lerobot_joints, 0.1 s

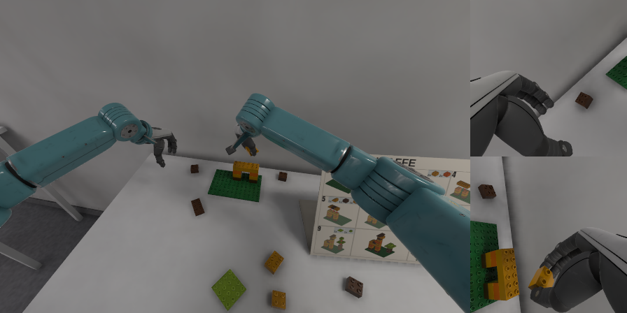R joints 78 7 -68 73 32 -80 25, 628 -29 181, 14 -31 -94, 89 46 -2, 25, tips 15 26 124, 21 66 125, 4 66 125. L joints 71 44 -64 88 52 -65 32, 615 248 150, 0 1 -100, -99 16 0, 56, tips 15 -11 124, 21 -82 126, 4 -82 126. Torso joints 312. Base. Head 2 42. Camera 150 3 574, 74 3 -67, 4 -100 0
{"right_j1.pos": 77.9, "right_j2.pos": 7.2, "right_j3.pos": -67.5, "right_j4.pos": 73.4, "right_j5.pos": 31.8, "right_j6.pos": -80.0, "right_j7.pos": 24.7, "right_grip.pos": 26, "right_thumb_x.pos": 15.0, "right_thumb_y.pos": 25.7, "right_thumb_z.pos": 124.1, "right_index_x.pos": 21.1, "right_index_y.pos": 65.9, "right_index_z.pos": 125.4, "right_middle_x.pos": 4.0, "right_middle_y.pos": 66.3, "right_middle_z.pos": 125.3, "left_j1.pos": 71.3, "left_j2.pos": 44.1, "left_j3.pos": -63.5, "left_j4.pos": 88.3, "left_j5.pos": 52.1, "left_j6.pos": -65.0, "left_j7.pos": 32.4, "left_grip.pos": 59, "left_thumb_x.pos": 15.0, "left_thumb_y.pos": -11.1, "left_thumb_z.pos": 124.2, "left_index_x.pos": 21.2, "left_index_y.pos": -82.3, "left_index_z.pos": 125.6, "left_middle_x.pos": 3.9, "left_middle_y.pos": -82.3, "left_middle_z.pos": 125.6, "t1.pos": 311.5, "forward.pos": 0.0, "left.pos": 0.0, "turn_left.pos": 0.0, "pan.pos": 2.0, "tilt.pos": 41.9}

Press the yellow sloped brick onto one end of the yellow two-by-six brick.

{"right_j1.pos": 77.1, "right_j2.pos": 6.9, "right_j3.pos": -66.5, "right_j4.pos": 72.2, "right_j5.pos": 30.3, "right_j6.pos": -80.0, "right_j7.pos": 30.7, "right_grip.pos": 11, "right_thumb_x.pos": 18.1, "right_thumb_y.pos": 57.1, "right_thumb_z.pos": 111.9, "right_index_x.pos": 20.1, "right_index_y.pos": 44.0, "right_index_z.pos": 117.6, "right_middle_x.pos": 4.4, "right_middle_y.pos": 54.4, "right_middle_z.pos": 121.0, "left_j1.pos": 71.4, "left_j2.pos": 44.1, "left_j3.pos": -63.5, "left_j4.pos": 88.4, "left_j5.pos": 52.2, "left_j6.pos": -65.1, "left_j7.pos": 32.4, "left_grip.pos": 59, "left_thumb_x.pos": 15.1, "left_thumb_y.pos": -10.4, "left_thumb_z.pos": 124.6, "left_index_x.pos": 21.2, "left_index_y.pos": -82.5, "left_index_z.pos": 125.6, "left_middle_x.pos": 3.9, "left_middle_y.pos": -82.5, "left_middle_z.pos": 125.6, "t1.pos": 310.9, "forward.pos": 0.0, "left.pos": 0.0, "turn_left.pos": 0.0, "pan.pos": 2.1, "tilt.pos": 41.9}
